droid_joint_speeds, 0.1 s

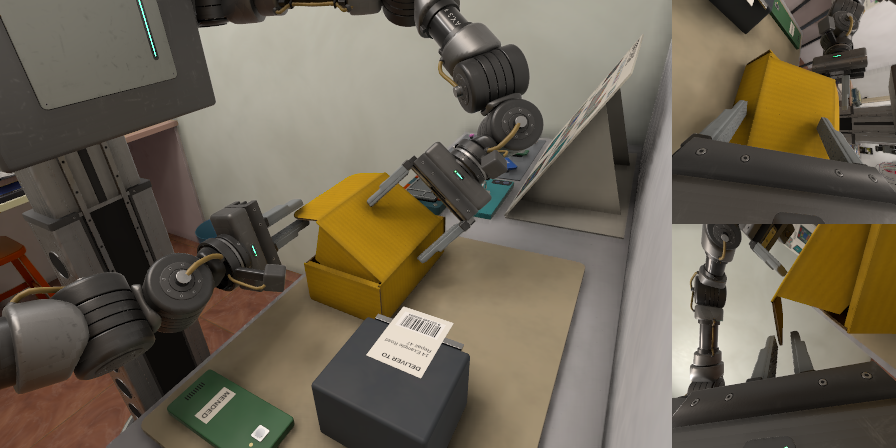R joints 50 33 -98 110 9 11 -56, 389 59 131, 5 100 0, 24 -2 -97, 20. L joints 89 24 -129 69 -22 68 -93, 522 128 103, -51 -69 -52, -74 4 67, 99. Torso joints 752. Base. Camera 759 -339 404, -53 70 -48, 83 55 -11

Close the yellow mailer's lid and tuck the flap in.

[0.37, -0.07, -0.05, 0.56, -0.57, -1.00, 0.98, 0.92, 0.03, 0.01, 0.01, 0.02, -0.01, 0.02, 0.01, 0.10, -0.022, 0.000, 0.000, 0.00]
